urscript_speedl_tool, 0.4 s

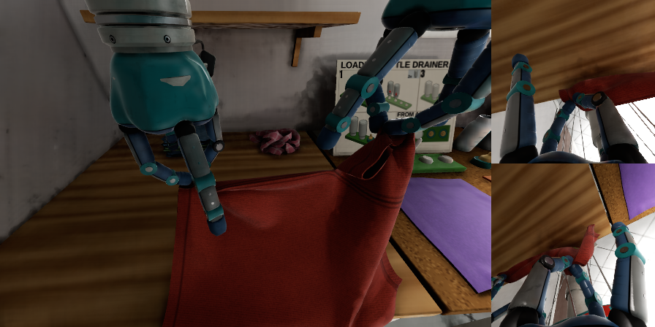R 143 69 151, 0 100 -1, 32 -1 -95, 0, tips 0 -9 122, 75 0 122, 0 1 117, -75 0 122. L -67 132 148, 0 100 0, 84 0 55, 0, tips 0 8 121, 83 0 119, 0 -4 118, -75 0 122. Base. Head -11 37. Camera 1077, 0 61 80, 100 0 0

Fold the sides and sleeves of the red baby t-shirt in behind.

speedl(in_tool([0.002, -0.006, 0.006, 0.00, 0.00, 0.00]), a=5) # right
rq_move(255) # right
set_thumb([0.000, 0.000, 0.000]) # right
set_index([0.000, 0.000, 0.000]) # right
set_middle([0.000, 0.000, 0.000]) # right
set_ring([0.000, 0.000, 0.000]) # right
speedl(in_tool([0.003, 0.002, 0.005, 0.00, 0.00, 0.00]), a=5) # left
rq_move(255) # left
set_thumb([0.000, 0.000, 0.000]) # left
set_index([0.000, 0.000, 0.000]) # left
set_middle([0.000, 0.000, 0.000]) # left
set_ring([0.000, 0.000, 0.000]) # left
set_base([-0.001, 0.000, 0.000])
set_head([0.00, 0.00])
